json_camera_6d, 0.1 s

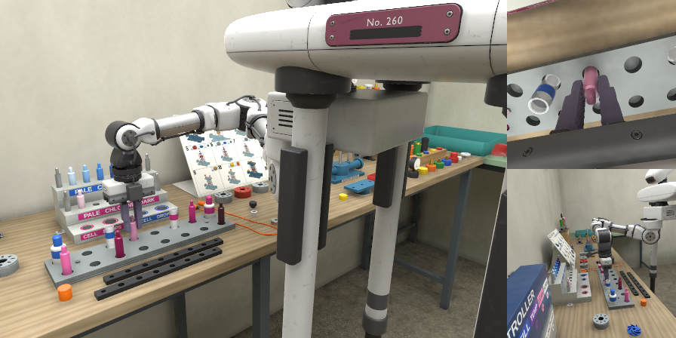R -299 138 911, 1 96 28, 78 -18 60, 17. Base. Camera 1292, 0 -96 -28
{"arm": {"position": [-0.299, 0.138, 0.911], "rotation": [-0.629, -0.212, 0.748, 0.777, -0.178, 0.604], "gripper": 0.017}, "base": [0.000, 0.000, 0.000]}

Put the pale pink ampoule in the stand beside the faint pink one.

{"arm": {"position": [-0.300, 0.117, 0.906], "rotation": [-0.629, -0.212, 0.748, 0.778, -0.177, 0.604], "gripper": 0.013}, "base": [0.000, 0.000, 0.000]}
